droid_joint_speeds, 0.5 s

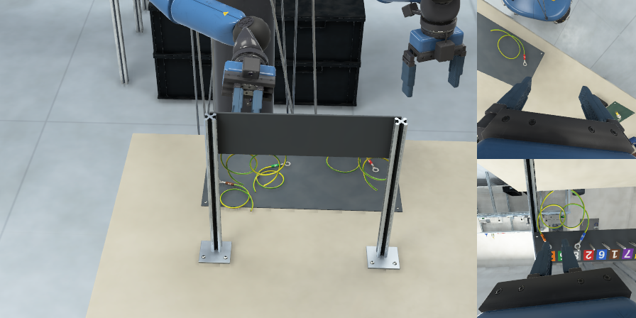R joints -25 -17 113 -71 -48 64, 509 -188 1057, 92 -35 -18, 33 93 -14, 23. L joints 3 -1 118 0 -113 -4, 424 236 982, 7 1 -100, 0 100 1, 94. Torso joints 794. Camera 1591 -523 1935, -73 21 -65, 30 95 -2

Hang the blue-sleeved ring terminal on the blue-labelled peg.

[-0.25, 0.19, -0.16, -0.06, -0.25, 0.96, 0.73, 0.00, 0.00, 0.00, 0.00, 0.00, 0.00, 0.00, 0.000]
